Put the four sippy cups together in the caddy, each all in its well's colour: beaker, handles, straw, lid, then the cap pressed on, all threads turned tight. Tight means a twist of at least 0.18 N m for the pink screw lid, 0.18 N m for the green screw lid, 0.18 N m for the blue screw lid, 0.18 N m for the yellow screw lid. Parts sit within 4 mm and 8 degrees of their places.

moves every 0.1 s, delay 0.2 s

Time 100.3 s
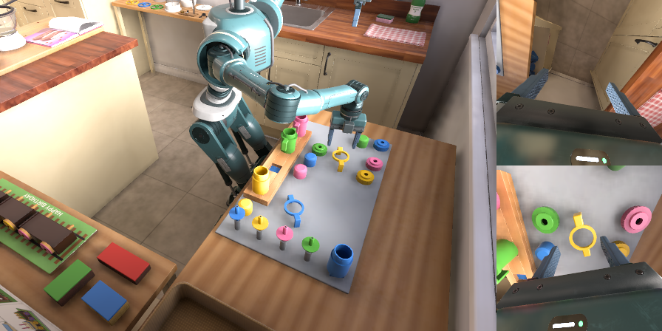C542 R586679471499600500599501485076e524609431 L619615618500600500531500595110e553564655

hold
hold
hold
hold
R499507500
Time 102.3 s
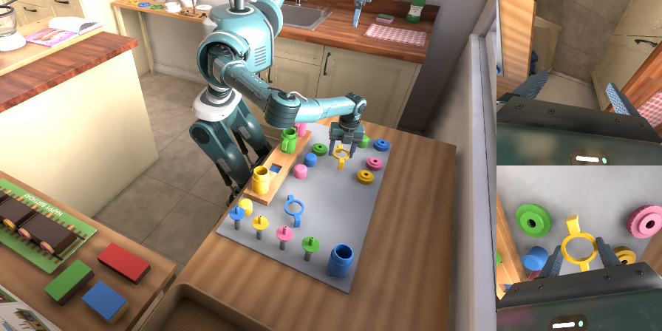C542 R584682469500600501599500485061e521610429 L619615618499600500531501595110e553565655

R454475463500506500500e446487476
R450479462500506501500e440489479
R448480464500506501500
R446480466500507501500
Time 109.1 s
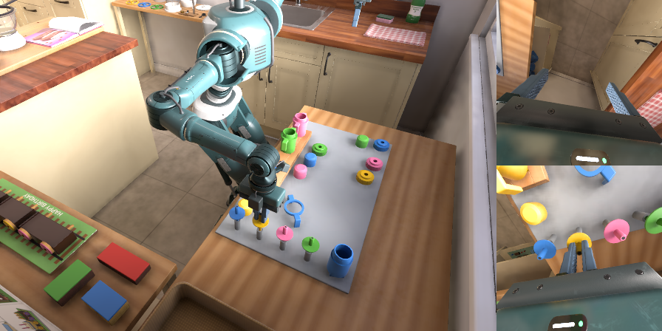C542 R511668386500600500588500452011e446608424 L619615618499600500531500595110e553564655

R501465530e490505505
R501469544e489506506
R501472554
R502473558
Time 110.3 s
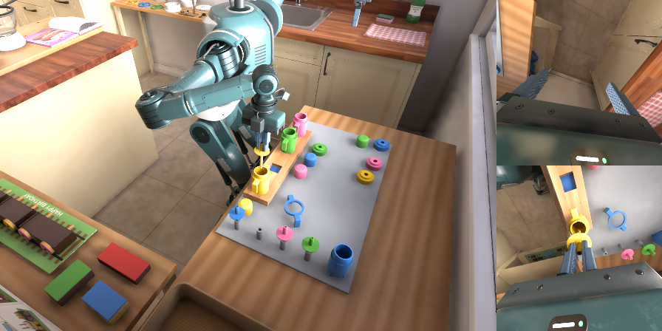C542 R511645430500600500588500452011e439611427 L619615618500600500531500595110e553563655

hold
R500506500
R500513500
R500525500
R500533500
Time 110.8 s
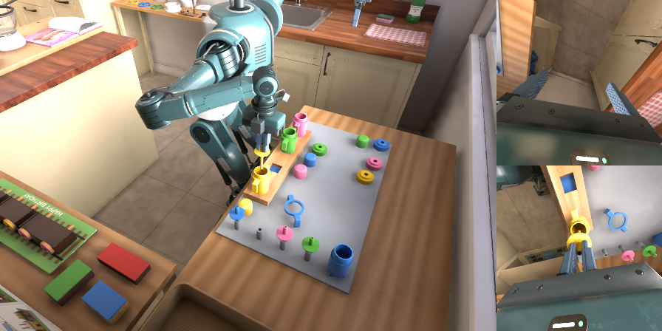C542 R511647430500600500588500452011e438611428 L619615618499600500531500595110e553564655

R500536500
R500532500
R500523500e499501501
R500515500e498504501
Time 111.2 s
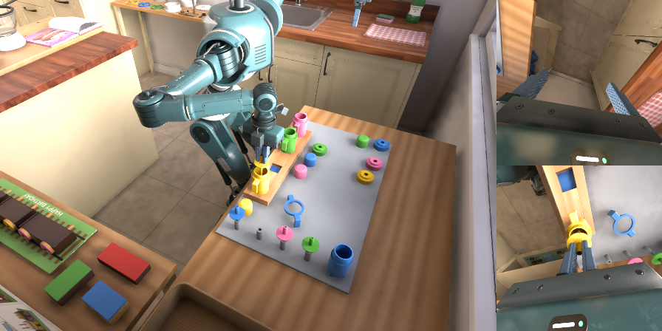C542 R512660430500600501588500452011e436610429 L619615618499600500531500595110e553564655

R500507500e500503500
hold
hold
hold
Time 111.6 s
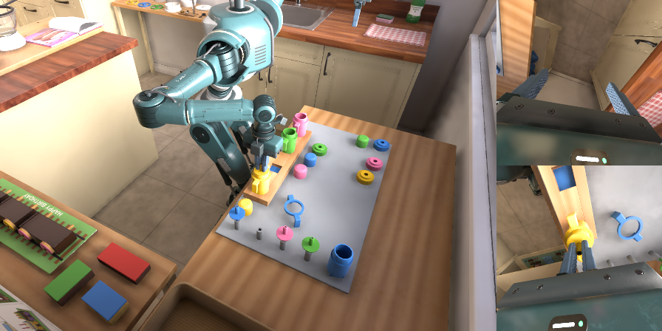C542 R512665430500600500588500452011e436611429 L619615618500600500531500595110e553564655

R500501500500500500516
hold
hold
hold
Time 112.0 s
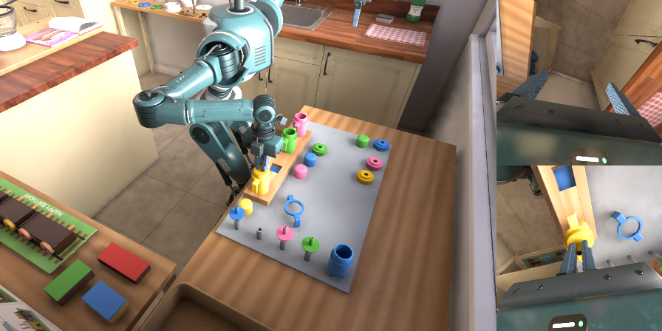C542 R512665430500600500588500452024e436611429 L619615618500600500531500595110e553564655

hold
hold
R500492500
R501484498
R504479493
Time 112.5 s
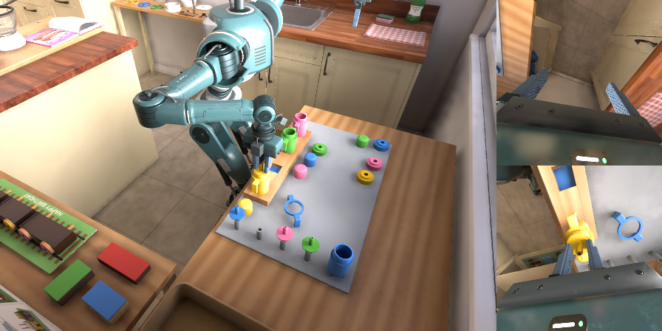C542 R512665430500600500588500452027e436611429 L619615618499600500531500595110e553564655

R508479484500498500500
R517485469500495500500
R524493455500493500500
R529500446500490500500
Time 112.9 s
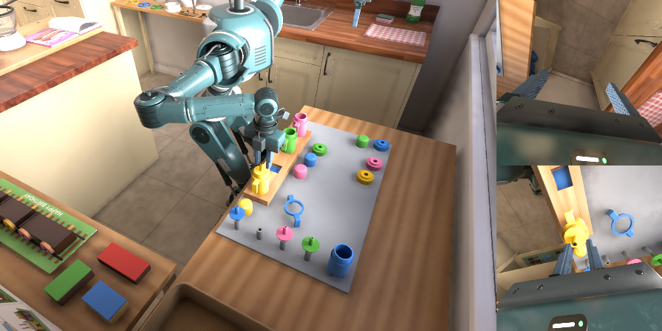C542 R514657425500600500588500453027e440610427 L619615618500600500531500595110e553564655

R530503443500488500500
R530504443499488500500
R530504443499488500500
R530504442499488500500e546492490
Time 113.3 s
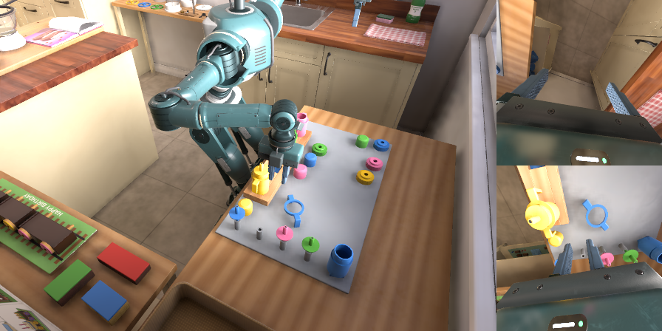C542 R526656403500600501594500467027e455607420 L619615618500600500531500595110e553564655

R530505442499488500500e551491493
R528510447499489500500e554494495
R524515454499492500500e552499499
R516518468499495500500e539503501
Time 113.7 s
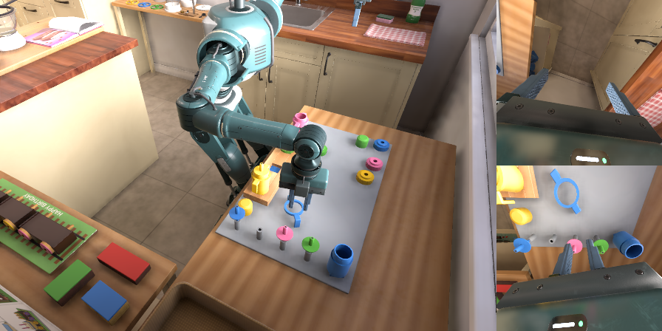C542 R538658380500600501598500482027e476604417 L619615618500600500531500595110e553564655

R508517483e520504502
R503511494e506503502
hold
R500501499499500500500
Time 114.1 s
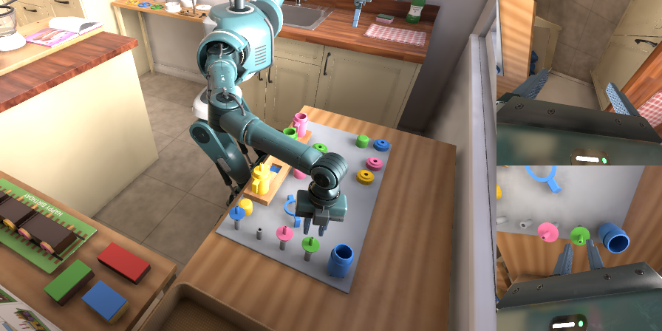C542 R544665369500600501599500489027e487605417 L619615618500600500531500595110e553564655

hold
R499501500
R499504500
R499509500
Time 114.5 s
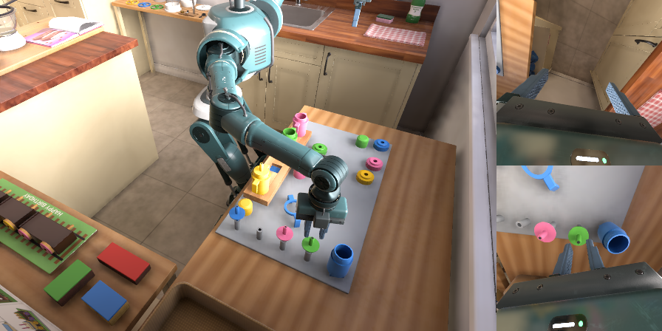C542 R545665369500600500599500489027e487605417 L619615618499600500531500595110e553564655

R500516500
R500521500
R500518500
R500512500500500499482
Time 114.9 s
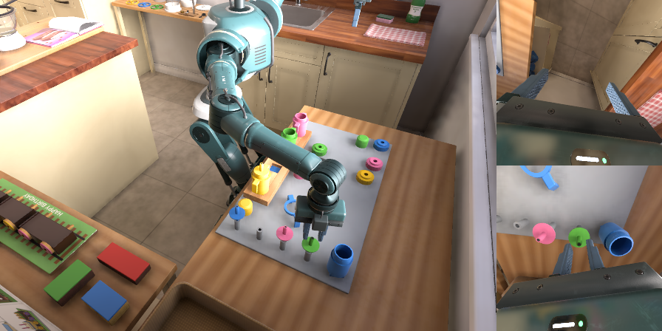C542 R544670369500600500599500489027e487607417 L619615618499600500531500595110e553564655

R500506500
R500503500
hold
hold
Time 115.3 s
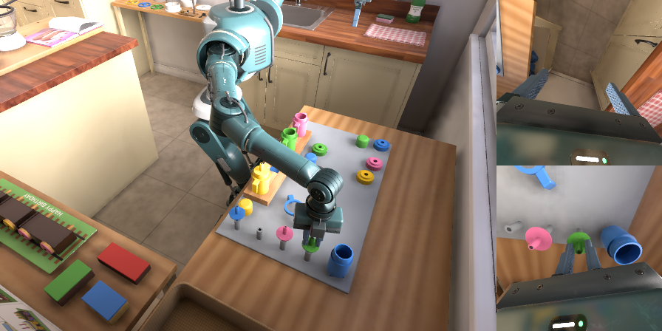C542 R544675369501600500599499489012e487608417 L619615618500600500531500595110e553564655

hold
R500500500500500500497
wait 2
R500491500
R500480500
R500467501
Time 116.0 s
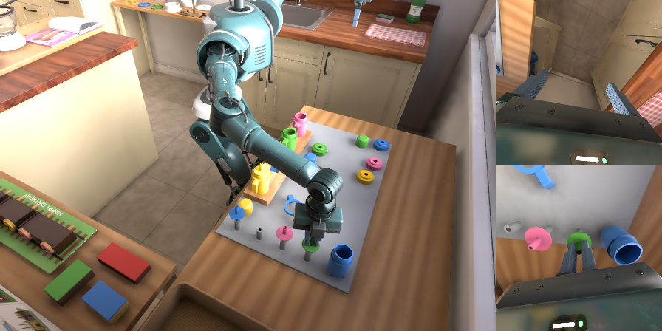C542 R544674369500600500599500489011e487608417 L619615618499600500531500595110e553564655

R500461506
R499465522
R498475541
R497483556
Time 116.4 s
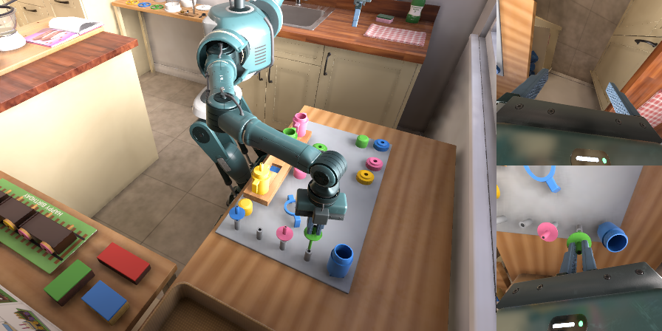C542 R544659372501600500599499489011e483604417 L619615618499600500531500595110e553564655

R497488565
R497490570
R497491571
R497491571
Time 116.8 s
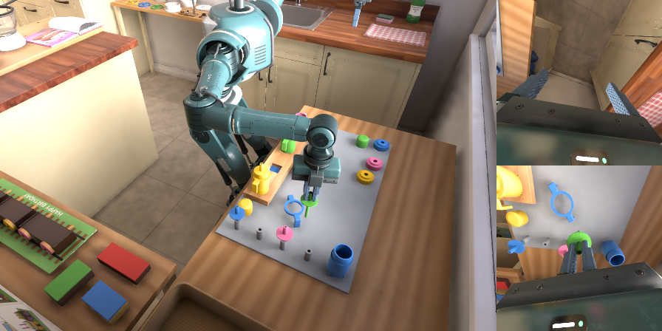C542 R543653397501600499599499489011e469604417 L619615618499600500531500595110e553564655

R497492570
R497492570
R497491571
R497491570e514492498 Le499500500
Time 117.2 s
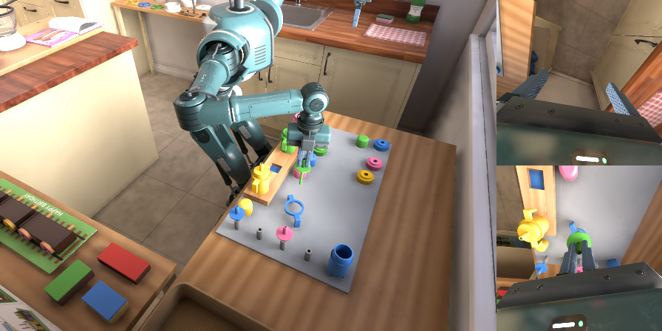C542 R541650426501600499599499489011e466604417 L619615618499600500531500595110e553564655

R497491571
R497491571
R497492570
R497493568
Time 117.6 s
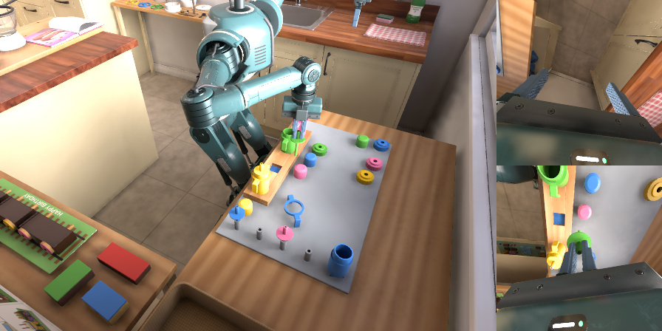C542 R539645458500600499599499489011e475601417 L619615618500600500531500595110e553564655

R497496562e547482506
R498501547
R499505530
R499505515
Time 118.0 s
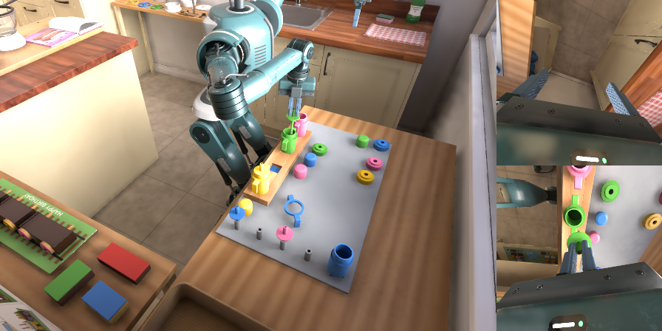C542 R538644478500600499599499489011e492595419 L619615618500600500531500595110e553564655

hold
hold
hold
R501506501
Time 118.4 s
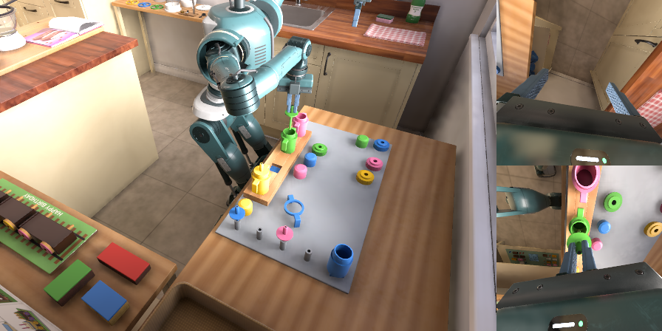C542 R537645482500600500599500488011e496594419 L619615618499600500531500595110e553564655

R501514501
R500525500
R500533499
R500536500
R500532500
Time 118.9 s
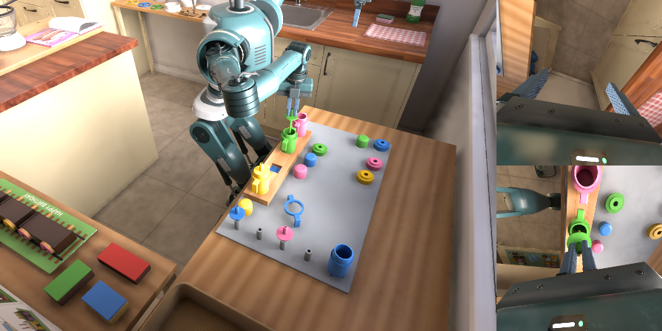C542 R537652482500600500599500489011e496598419 L619615618499600500531500595110e553564655

R500523500
R500515500e500503499
R500507500
hold
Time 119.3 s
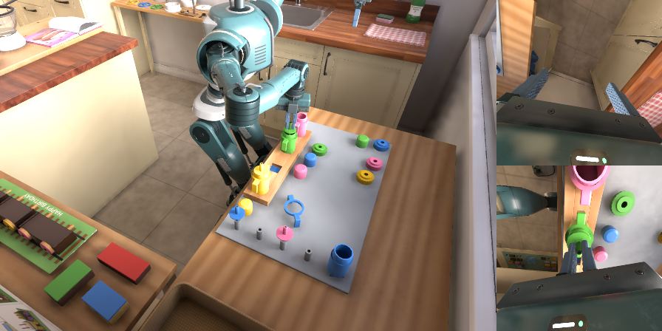C542 R537665482500600500599500489011e497603419 L619615618500600500531500595110e553564655

hold
hold
R500501500500500500516
hold
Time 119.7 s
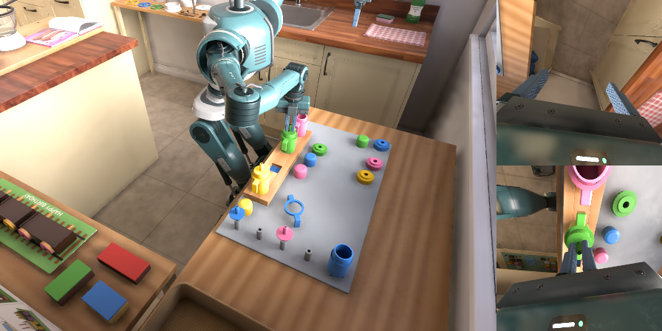C542 R537665482500600500599500489011e497602419 L619615618500600500531500595110e553564655

hold
hold
hold
hold
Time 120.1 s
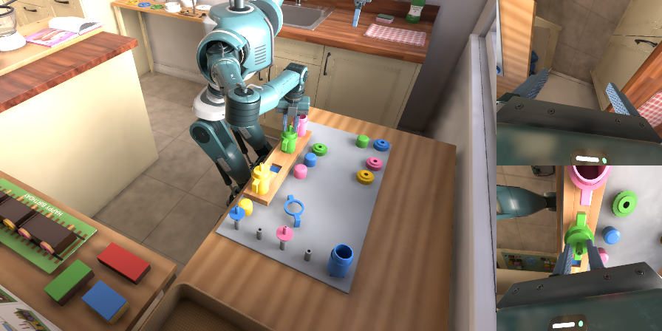C542 R537665482500600500599500489027e497602419 L619615618499600500531500595110e553564655

R500492500
R500483498
R499478490
R498479478
R496487459
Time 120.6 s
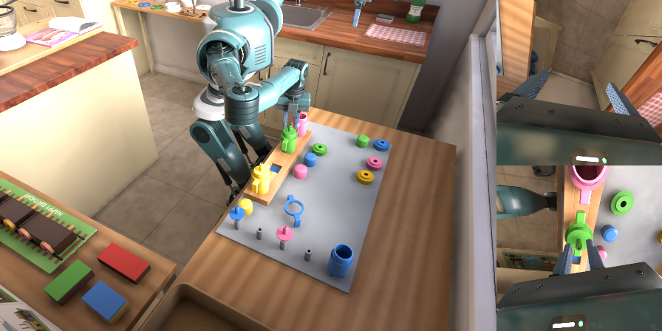C542 R537660481500600500599500489027e495601418 L619615618499600500531500595110e553564655

R494496443
R493502435
R492504433
R492505432
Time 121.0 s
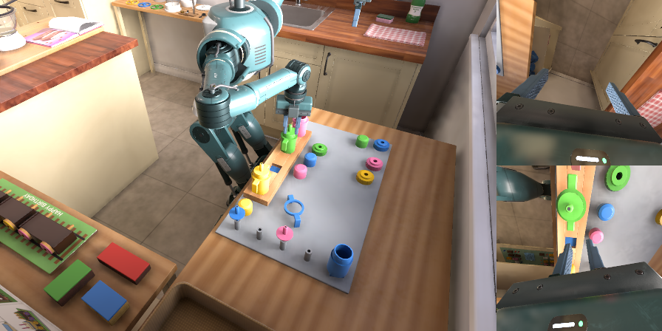C542 R536657460500600501599500489027e473603417 L619615618499600500531501595110e553564655

R492505432
R493505432
R493505432
R493505431
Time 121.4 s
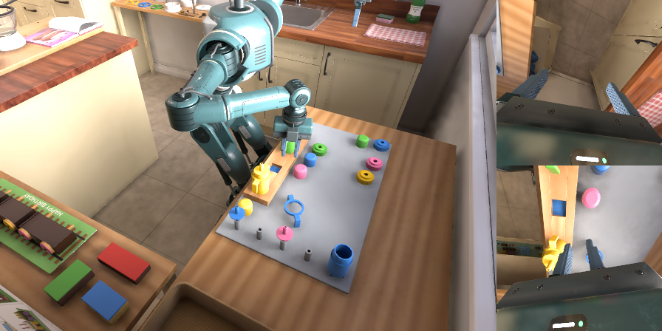C542 R533659432501600501599500488027e458606419 L619615618500600500531501595110e553564655

R493505432
R493505433
R494505433
R495506436
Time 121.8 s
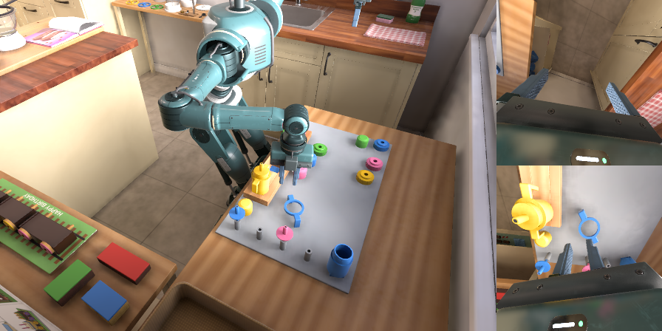C542 R530661404501600501599500488027e456606420 L619615618500600500531500595110e553564655

R495508441
R497510457
R499510473
R501507489
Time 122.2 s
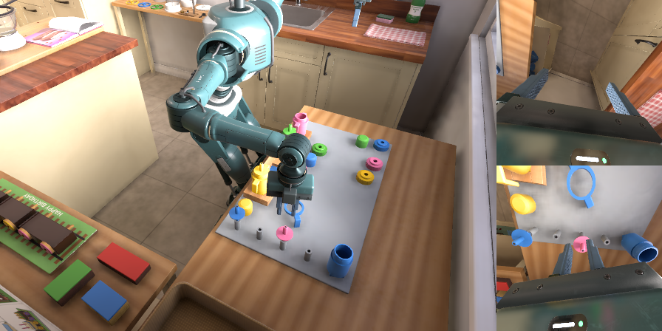C542 R527664379501600501599499488027e462606418 L619615618500600500531500595110e553564655

hold
hold
hold
hold
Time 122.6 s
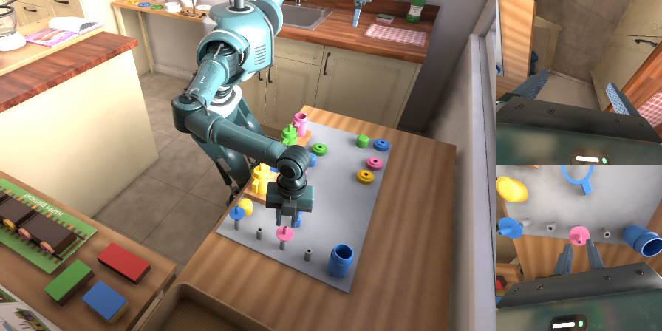C542 R527665377501600500599499489027e464606418 L619615618500600500531500595110e553564655

R501504500
R501509500500500501500
R500517500
R500522500
R500519500
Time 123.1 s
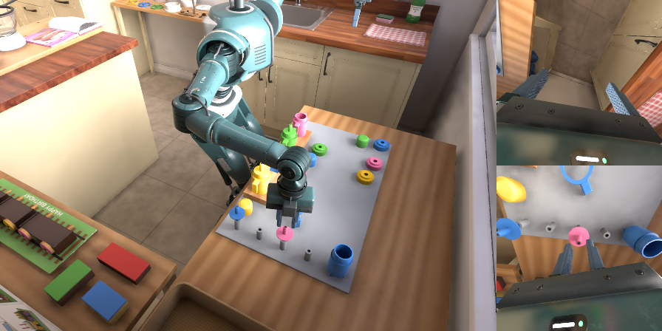C542 R528668377500600500599500489027e465607418 L619615618500600500531500595110e553564655

R500512501500500500482
R500506501
R500503500
hold
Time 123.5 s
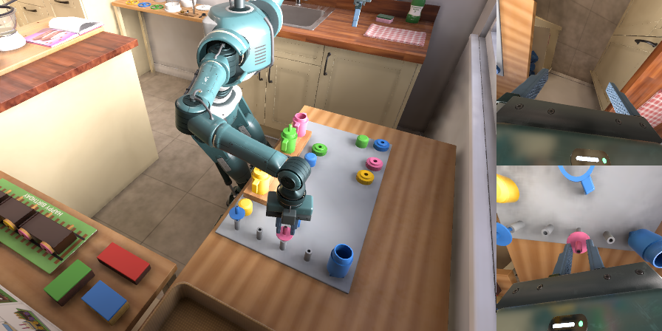C542 R528675377500600500599500489021e465607418 L619615618499600500531500595110e553564655

hold
hold
R500500500500500500497
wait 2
R500492500
R500482500
R501469500
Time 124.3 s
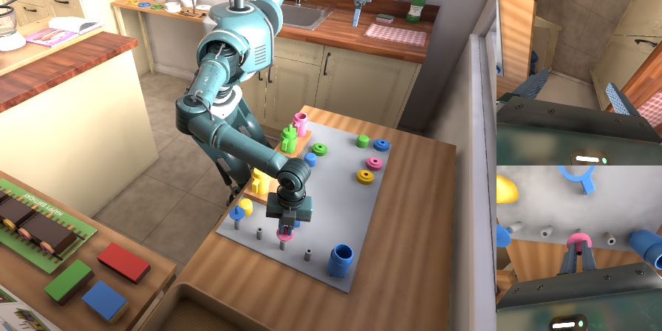C542 R528675377500600500599500489011e465607418 L619615618499600500531500595110e553564655

R502462503
R507466517500499500500
R513475534500497500500
R518483549500494500500
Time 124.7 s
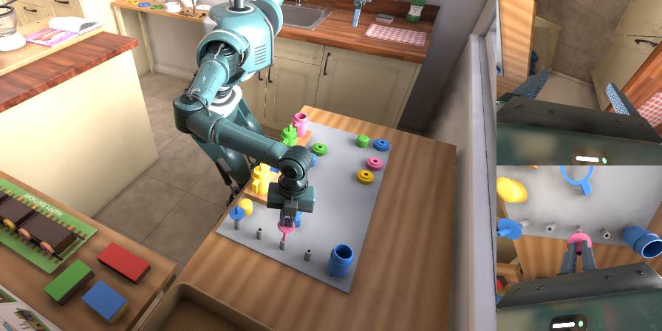C542 R528662378500600500599500489011e464606418 L619615618499600500531500595110e553564655

R520488557500492500500
R519492561501489500500
R519493564501487500500
R518493565501487500500
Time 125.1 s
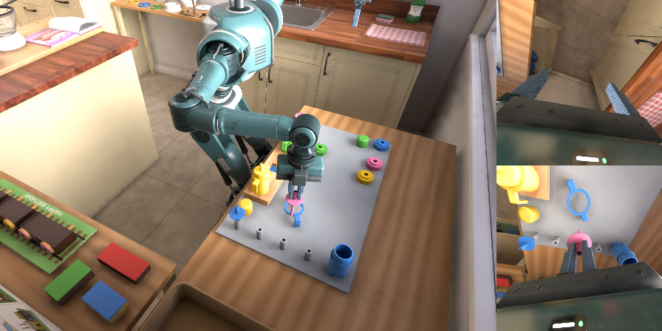C542 R535655399500600499600500498011e463606418 L619615618499600500531500595110e553564655

R518493565501487500500
R517493565501487500500e522496497 Le500500500
R515493565501487500500e527495497
R514492565500486500500e532494498
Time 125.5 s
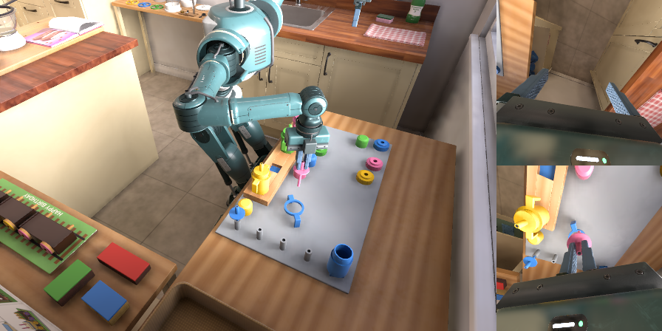C542 R542652426500600500599500517011e469605417 L619615618499600500531500595110e553564655

R512493566501486501500e538495499
R511492564501487500500e542493502
R510492565501487500500
R508492565500487500500
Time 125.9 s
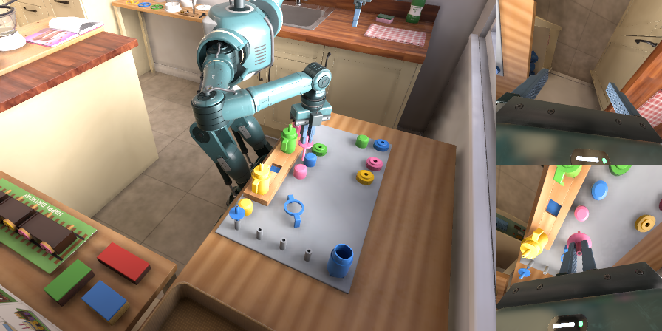C542 R547649453499600500594501535011e484602417 L619615618500600500531500595110e553564655

R507492566500487500500
R506492566501487500500
R505493565501488500500e557488525
R504495562501491500500e554488529
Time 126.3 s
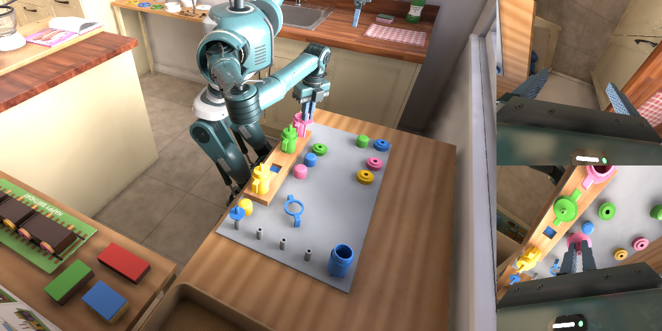C542 R550645483499600499584501554011e507599422 L619615618500600500531500595110e553564655

R502497557501494500500e549489533
R501502542501497500500
R500506525
R500505511
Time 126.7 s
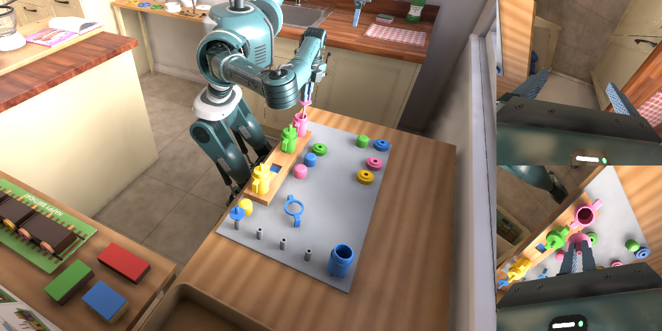C542 R551644504499600499579501562011e527595434 L619615618500600500531500595110e553564655

hold
R501500500
hold
R500501500
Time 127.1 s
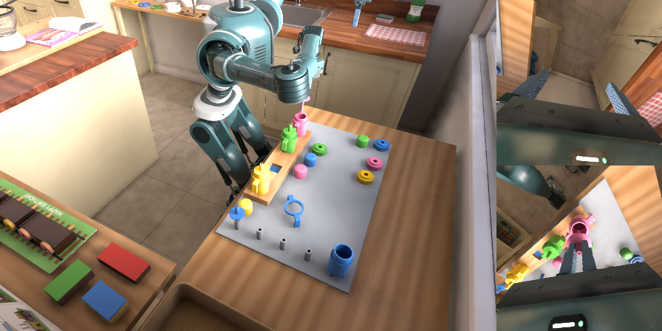C542 R551645508499600500578501562011e529595436 L619615618500600500531500595110e553564655

R500506500
R500513500
R500524500
R500533500
R499536500
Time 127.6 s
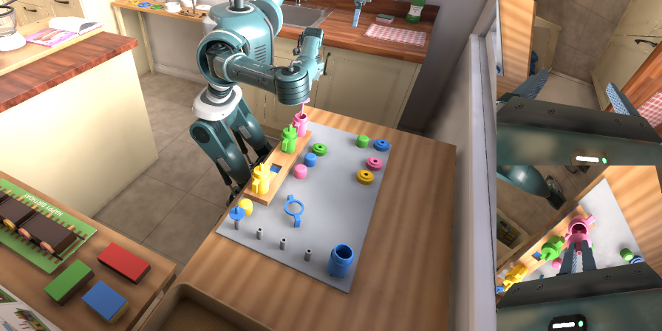C542 R551649508499600500578501562011e529598436 L619615618499600500531500595110e553564655

R500532500
R500524500
R500515500
R500507500
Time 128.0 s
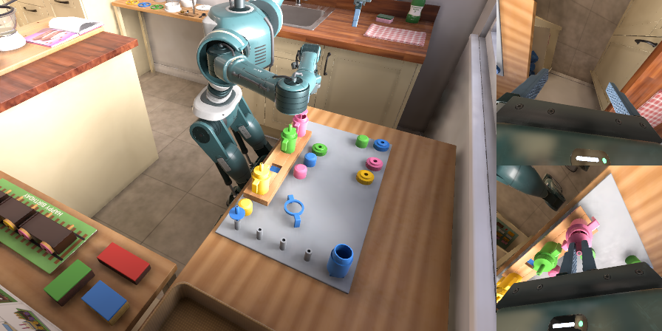C542 R551663508499600500578501562011e530606436 L619615618499600500531500595110e553564655

hold
hold
R500501500500500500516
hold
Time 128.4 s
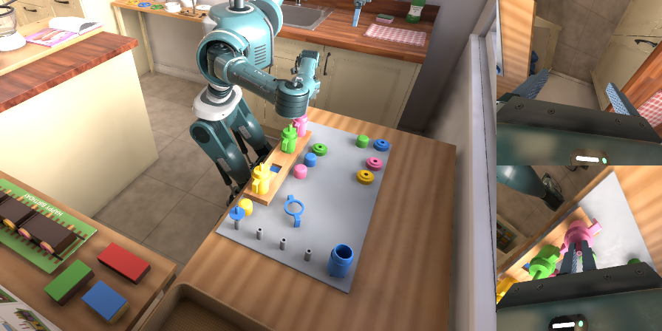C542 R551665508499600500578500562011e530607436 L619615618500600500531500595110e553564655

hold
hold
hold
hold
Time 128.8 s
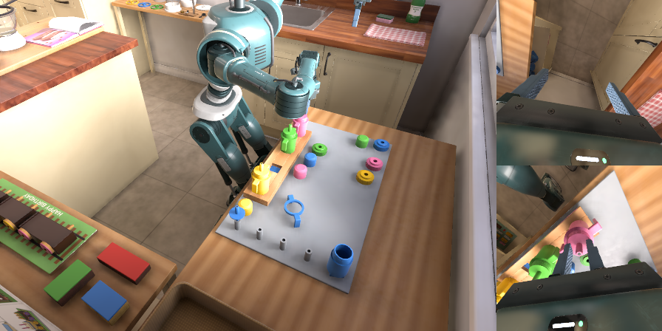C542 R551666508499600500578500562027e530607436 L619615618499600500531500595110e553564655

R500492500
R501485499
R505483495500498500500
R510487489500493500540
R518501480500480500540e489497491
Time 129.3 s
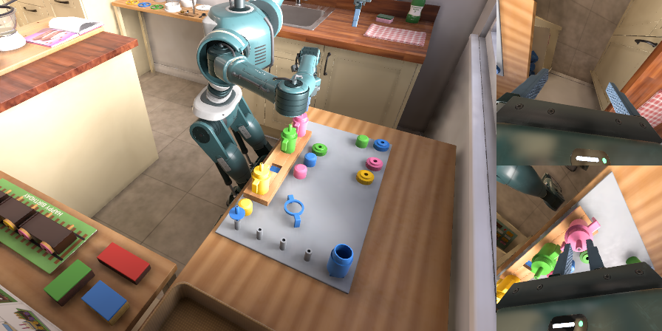C542 R552661508500600500578500563027e529604436 L619615618500600500531500595110e553564655

R524516471500467500540
R528528466500457500534
R529534466500452500500
R525539471500452500500
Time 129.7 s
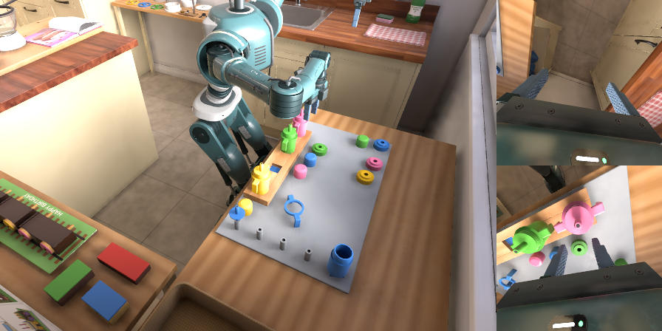C542 R561665497500600500546500589056e524606431 L619615618499600500531500595110e553564655

R519541477500456500500
R511534486500470499500
R506525494500485499500
R502513499
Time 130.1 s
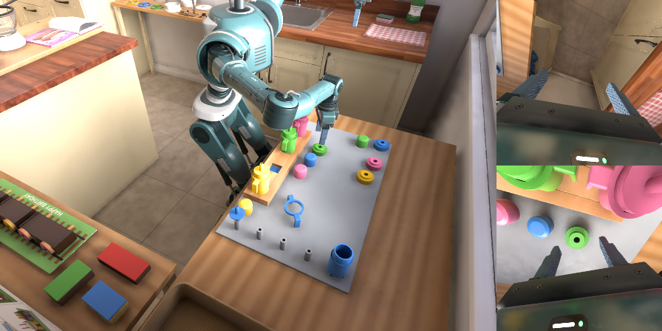C542 R569681488499600501489499599072e522613430 L619615618500600500531500595110e553564655

R501505500499499500500
R500500500
R500499500500500500500
hold
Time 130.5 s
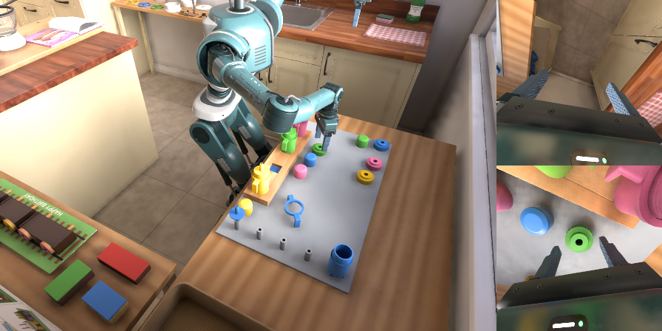C542 R570685487499600500485500599072e522615431 L619615618500600500531500595110e553564655

R500501500
R499508500e501499501
R499516500e501505502
R499520500e501508502
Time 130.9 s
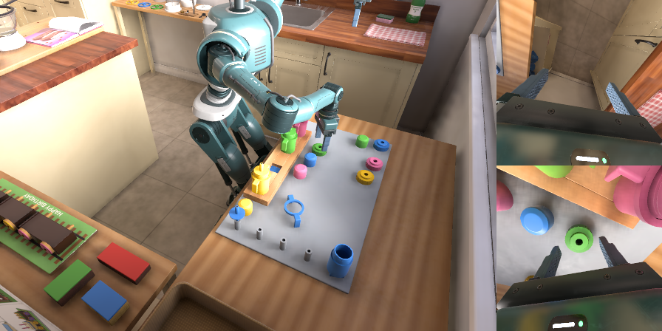C542 R570686487499600501485499599072e522615431 L619615618500600500531500595110e553564655

R500519501500500500478
R500512500
R500506500
hold
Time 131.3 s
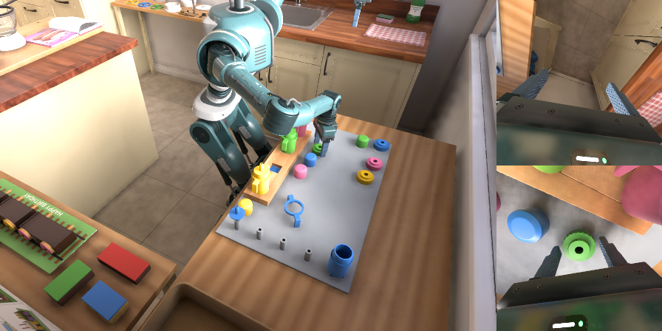C542 R569693487499600501485499599058e523618432 L619615618499600500531500595110e553564655

hold
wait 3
R500492500
R500480500500498500500
R498461500500493500500
